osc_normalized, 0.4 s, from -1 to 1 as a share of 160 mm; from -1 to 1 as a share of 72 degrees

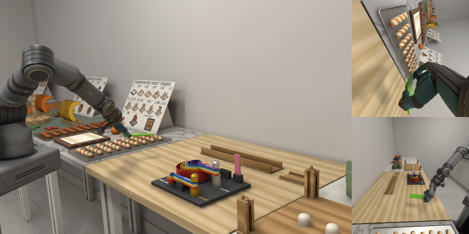R 425 -248 102, 44 -45 -78, 72 70 -1, 20, tips 14 17 91, 14 60 91, 5 38 53. Base. Camera -805 -1001 444, 90 40 -19, 39 -92 -6

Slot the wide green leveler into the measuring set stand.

[-0.125, -0.441, 0.324, 0.138, 0.082, -0.305, 0.88, 0.000, 0.000, 0.000, 0.000, 0.000, 0.000, 0.000, 0.000, 0.000, 0.000, 0.000, 0.000]
